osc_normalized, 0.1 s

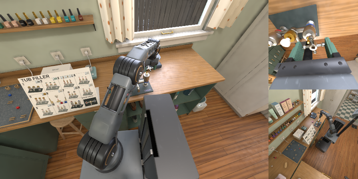R -235 -523 199, 0 0 -100, -98 -19 0, 65. Base. Head -95 52. Camera -67 91 739, -5 -61 -79, -100 9 0

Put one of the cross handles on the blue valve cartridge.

[0.018, 0.004, -0.002, 0.000, 0.000, 0.000, -0.17, 0.000, 0.000, 0.000, 0.000, 0.000]
